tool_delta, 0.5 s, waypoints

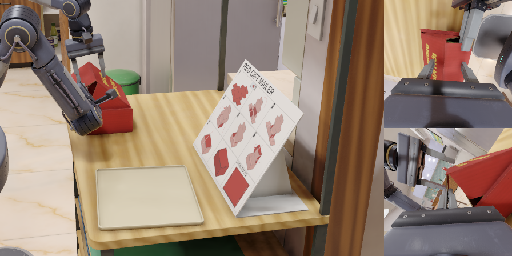R -309 669 1817, -19 -5 98, 52 84 14, 2. L -292 646 1872, 16 99 4, -95 16 -26, 66. Base. Camera 816, 1 40 92, 100 -3 0

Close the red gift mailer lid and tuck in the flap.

R496514500502500470512 L500503518500500500500 B501499500
